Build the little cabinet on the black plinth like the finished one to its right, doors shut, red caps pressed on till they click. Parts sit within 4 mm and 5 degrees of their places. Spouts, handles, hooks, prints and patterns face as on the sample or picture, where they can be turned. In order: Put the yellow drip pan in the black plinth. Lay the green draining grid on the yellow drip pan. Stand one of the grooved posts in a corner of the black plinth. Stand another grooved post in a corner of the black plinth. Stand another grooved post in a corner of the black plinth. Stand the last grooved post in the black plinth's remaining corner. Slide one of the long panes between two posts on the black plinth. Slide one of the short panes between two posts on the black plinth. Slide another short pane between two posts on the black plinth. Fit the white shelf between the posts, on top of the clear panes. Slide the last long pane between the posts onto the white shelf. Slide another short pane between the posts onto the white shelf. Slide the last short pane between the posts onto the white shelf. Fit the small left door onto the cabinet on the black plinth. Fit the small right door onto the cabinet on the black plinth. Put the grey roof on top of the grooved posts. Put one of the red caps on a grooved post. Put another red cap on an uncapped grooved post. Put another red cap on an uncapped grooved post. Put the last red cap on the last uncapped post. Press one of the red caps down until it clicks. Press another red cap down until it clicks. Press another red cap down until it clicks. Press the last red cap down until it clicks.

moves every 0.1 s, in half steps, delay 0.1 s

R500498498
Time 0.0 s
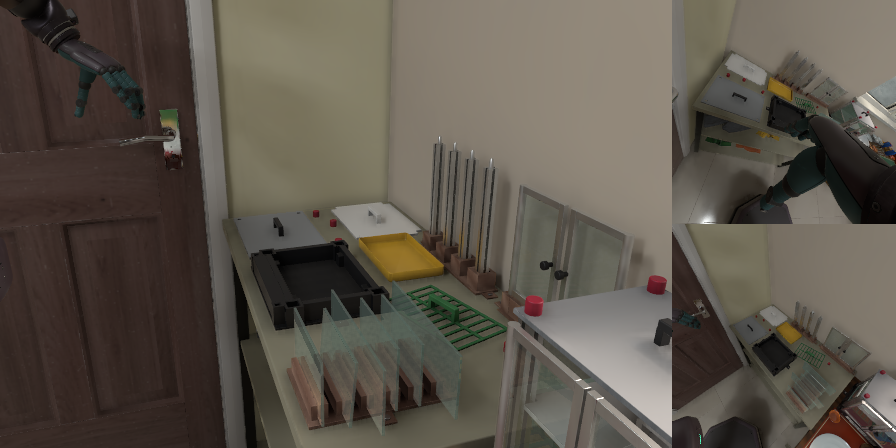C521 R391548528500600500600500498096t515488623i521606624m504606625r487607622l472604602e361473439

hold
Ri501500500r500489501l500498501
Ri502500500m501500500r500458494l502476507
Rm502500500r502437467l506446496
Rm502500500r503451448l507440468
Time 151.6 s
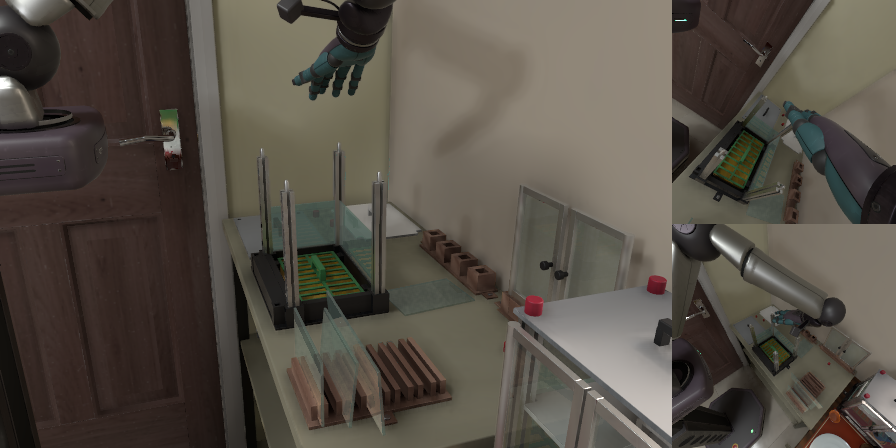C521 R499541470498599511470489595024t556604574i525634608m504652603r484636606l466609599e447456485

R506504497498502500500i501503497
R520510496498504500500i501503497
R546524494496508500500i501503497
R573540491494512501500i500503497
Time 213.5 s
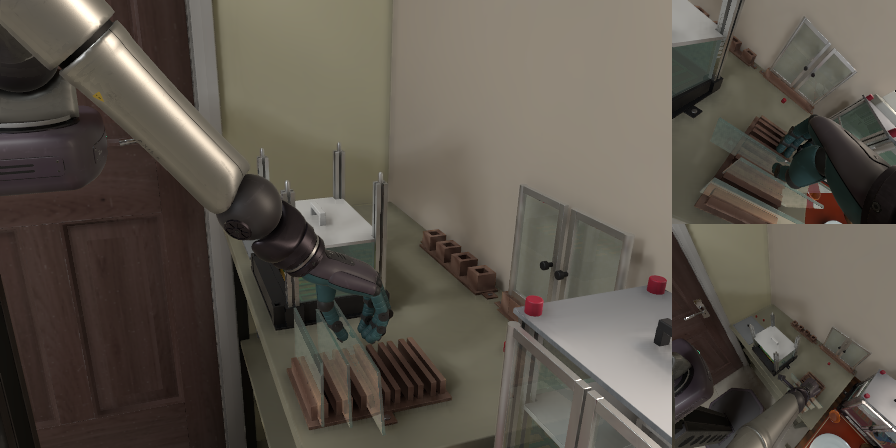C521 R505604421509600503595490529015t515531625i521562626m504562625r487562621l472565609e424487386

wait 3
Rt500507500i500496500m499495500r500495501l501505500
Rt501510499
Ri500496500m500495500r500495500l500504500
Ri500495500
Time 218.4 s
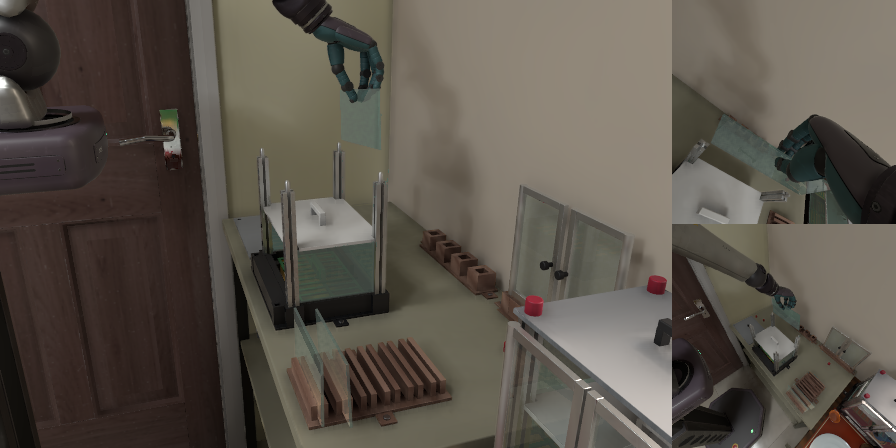C521 R509537506513599493595490529000t515541624i521555626m504556625r487557622l472570609e416432469

hold
hold
hold
R497500494
hold
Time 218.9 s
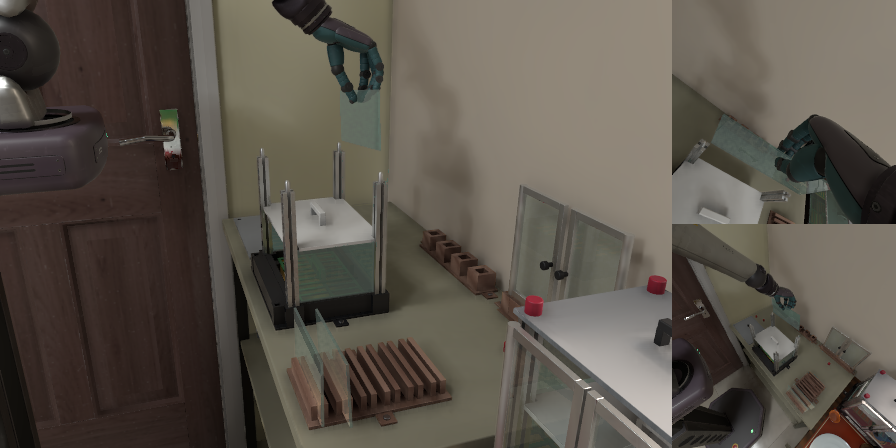C521 R509538506513599493595490529000t515541624i521555626m504556625r487557622l472570609e416432470

hold
R500498496
hold
hold
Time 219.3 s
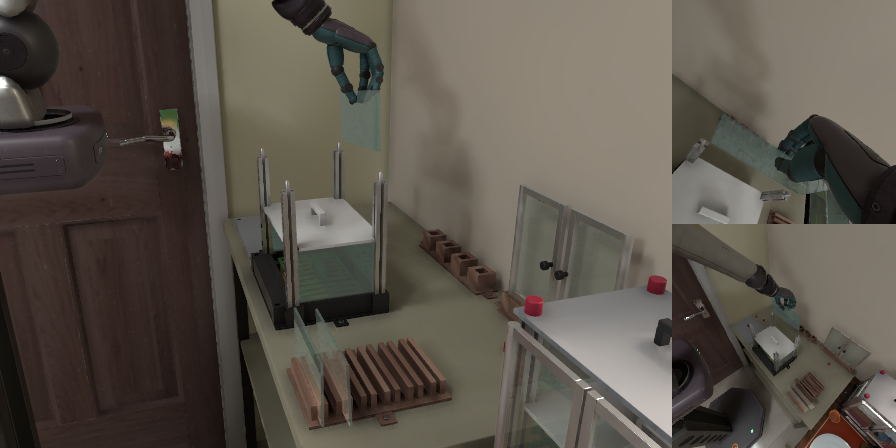C521 R509538506513599493595490529000t515541624i521555626m504556625r487557622l472570609e416432470

hold
R496504496502498502500
R494508497506496501500
R494516497
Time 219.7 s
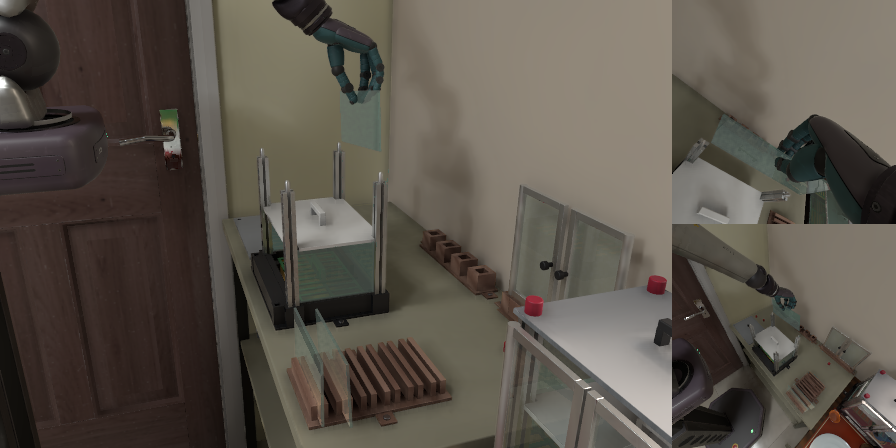C521 R509538506512599493595490529000t515541624i521555626m504556625r487557622l472570609e416432469

R496522498504496502500
R498524498
R498520500
R498512498
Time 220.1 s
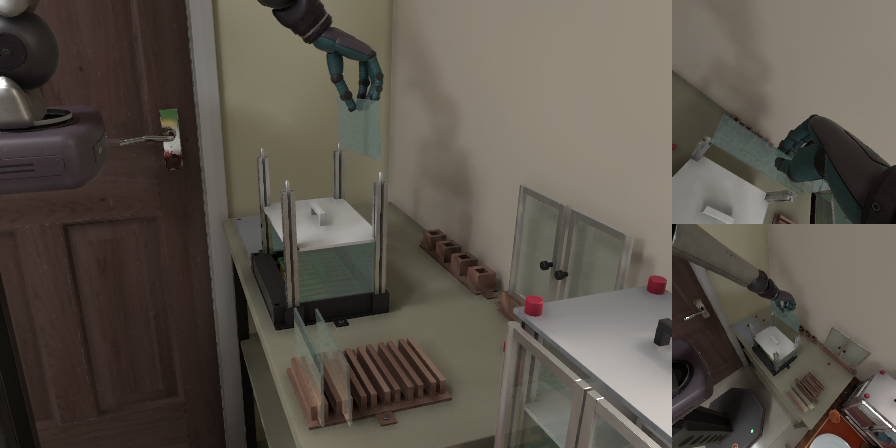C521 R509542506511599496595491531000t515541624i521555626m504556625r487557622l472570609e418433471

hold
hold
hold
hold
R498500498500500498500
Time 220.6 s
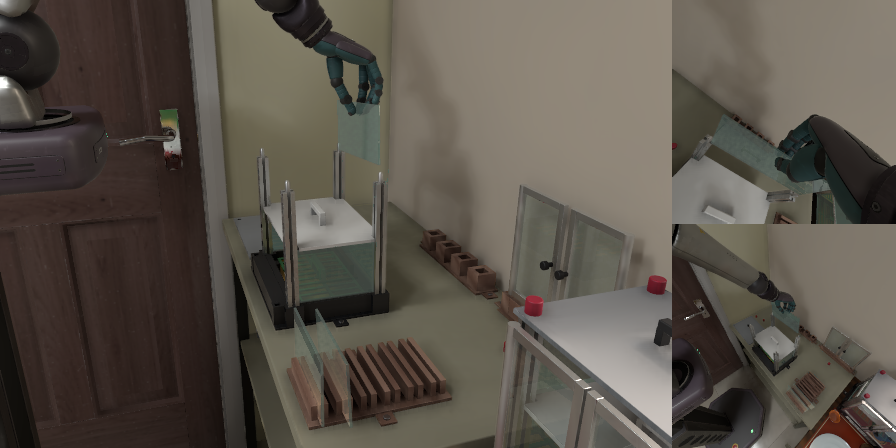C521 R509543506511599496595490531000t515541624i521555626m504556625r487557622l472570609e418433472

R500502498500502498500
R498506498
R498510498
R498512498
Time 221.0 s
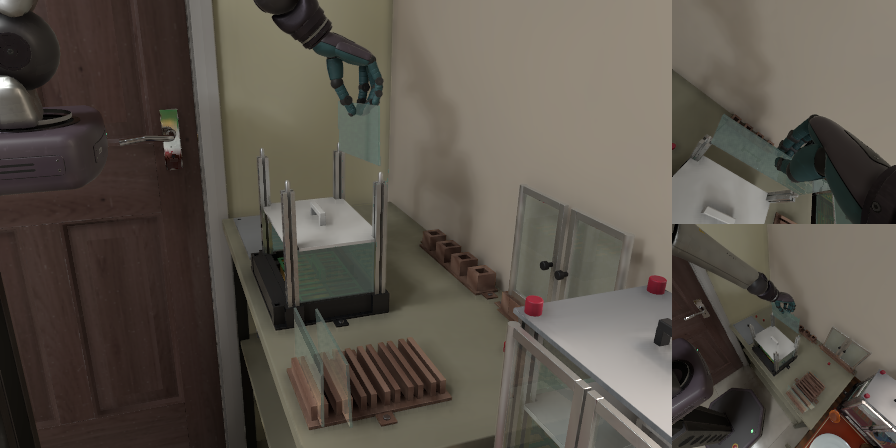C521 R509543506512599495595490530000t515541624i521555626m504556625r487557622l472570609e418433474

R498512498
hold
hold
hold
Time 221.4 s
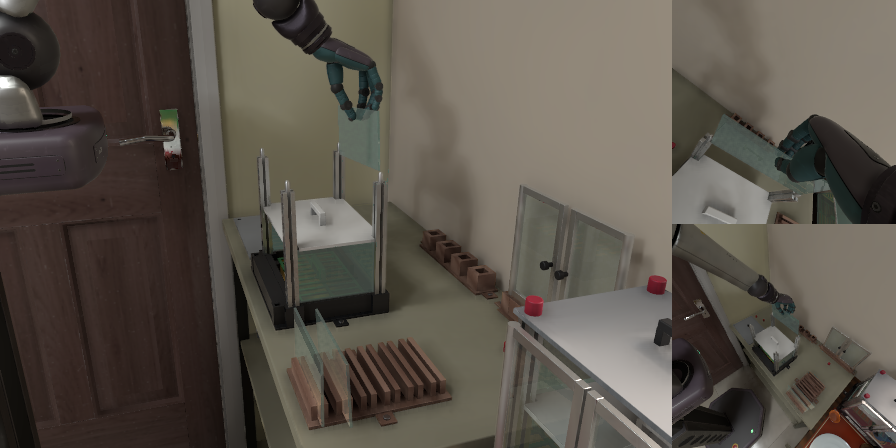C521 R509545506512599495595490530000t515541624i521555626m504556625r487557622l472570609e418434477

hold
R500502496502500500500
R500506496504498502500
R499512492508498501500
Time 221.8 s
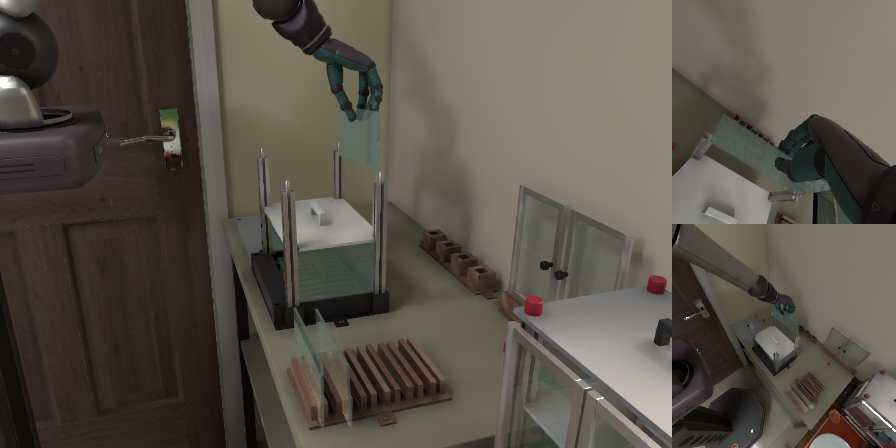C521 R509545506512599496595490530000t515541624i521555626m504556625r487557622l472570609e418434477

R501514488510500503500
R501518486514500503500
R503518486515500505500
R501514486512500503500
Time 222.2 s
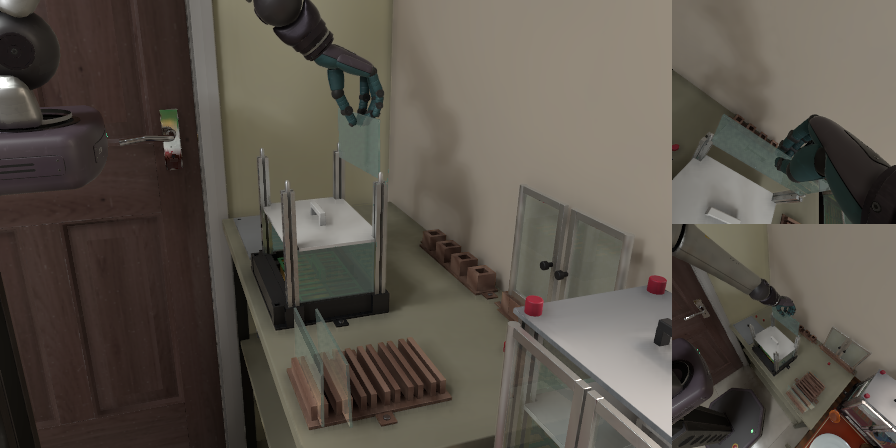C521 R509548505511599500595490530000t515541624i521555626m504556625r487557622l472570609e420435477

hold
hold
hold
hold
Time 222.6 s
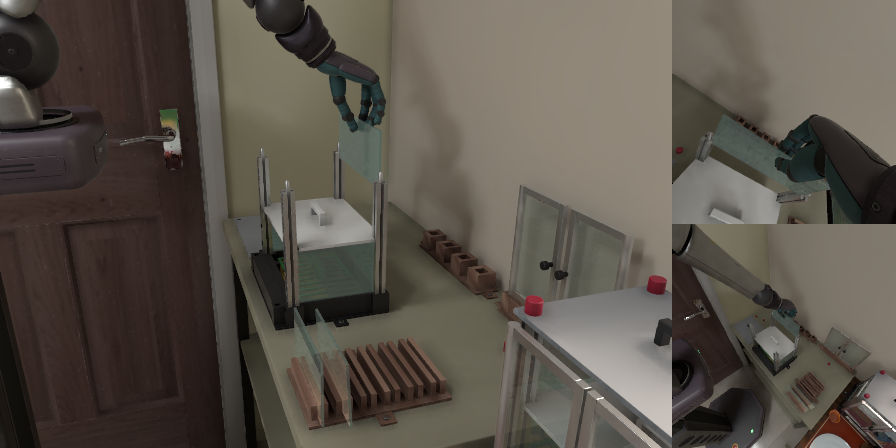C521 R509550504509599506595489530000t515541624i521555626m504556625r487557622l472570609e422436476

R498514498
R498530498
R498556500
R500576500
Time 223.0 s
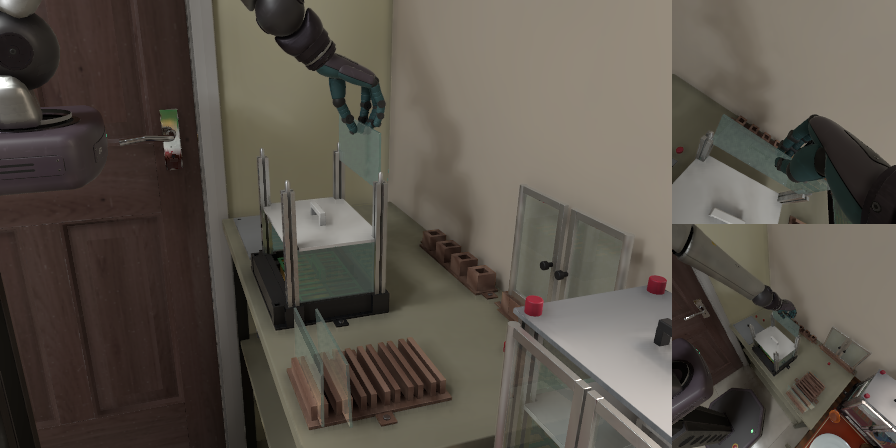C521 R509552504509599506595489530000t515541624i521555626m504556625r487557622l472570609e423436479

R500588498
R500586496
R498570496
R498550496
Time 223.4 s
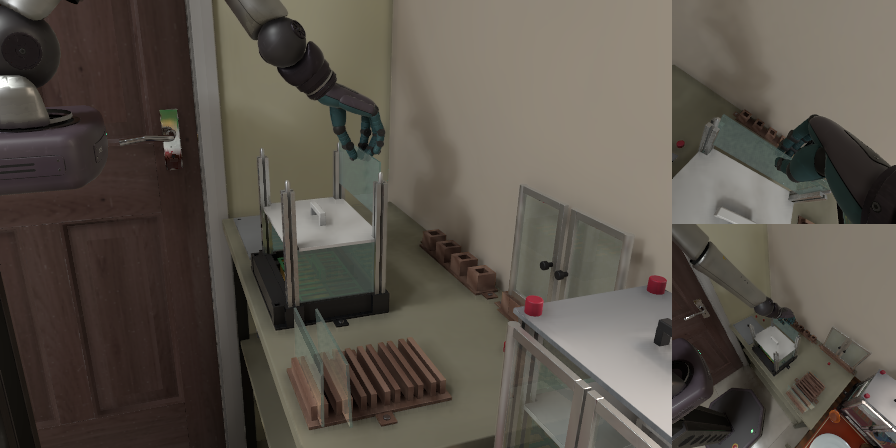C521 R509564504509599506595490530000t515541624i521555626m504556625r487557622l472570609e429444492

R498530496
hold
hold
hold
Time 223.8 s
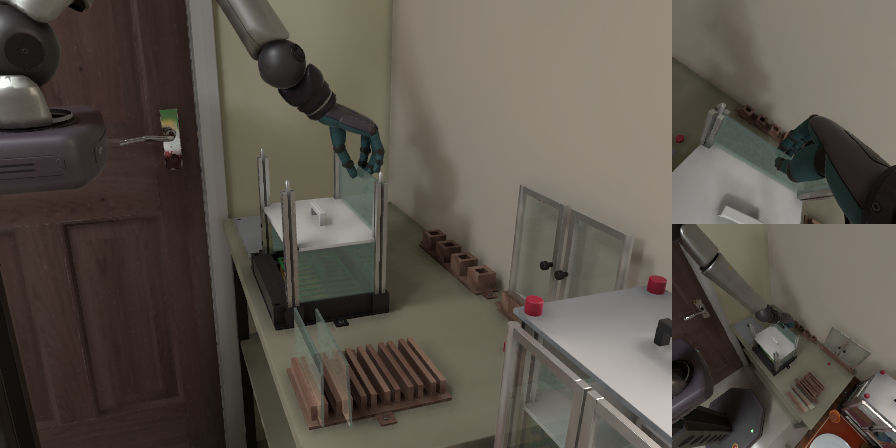C521 R509571504510599506595489530000t515541624i521555626m504556625r487557622l472570609e432449498

hold
Rt499500500i500499500m500500501
Rt500499500i500499500m500500501
Rt500498500i500502500m500502500r500502500l500502500
R498500498t500497500i500505500m500504499r500504500l500505500
R498488498t500493500i500508499m500507499r500506500l500506500
R498470498i500506499m500504500l500501500
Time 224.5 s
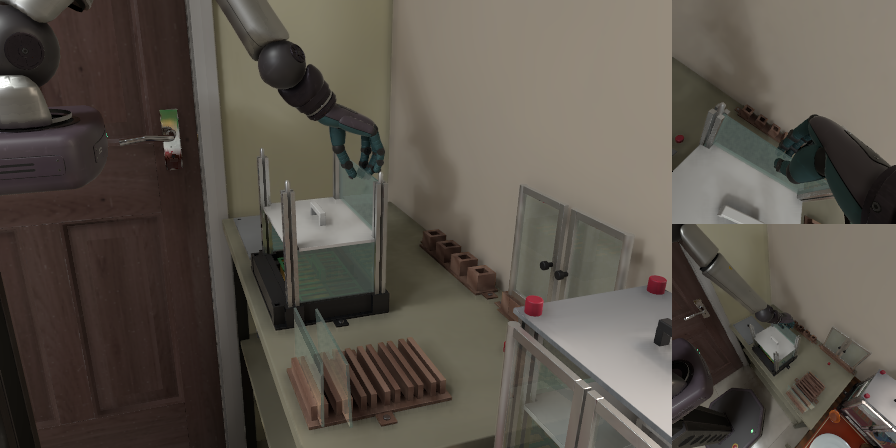C521 R509571504510599506595489530004t515538624i521558626m504558625r487558622l472572609e432449498

R497440492i500502499l500496500
R496422480l500492500
R493430450i500499500l501492500e468450421
R488452419e479462426
